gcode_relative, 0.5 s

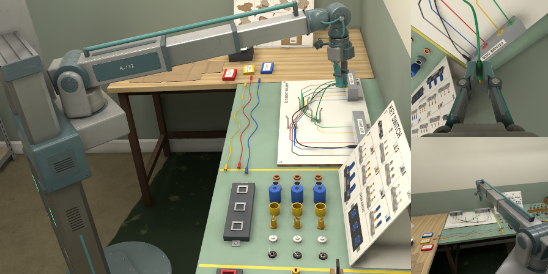R 816 -434 240, 1 -11 -99, 99 13 -1, 10. Base. Camera -263 -1523 1005, 38 76 -53, 85 -51 -12

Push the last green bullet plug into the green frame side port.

G91 G1 X17.3 Y29.5 Z-82.4 A1.4 B0.1 C20.1 S0.0
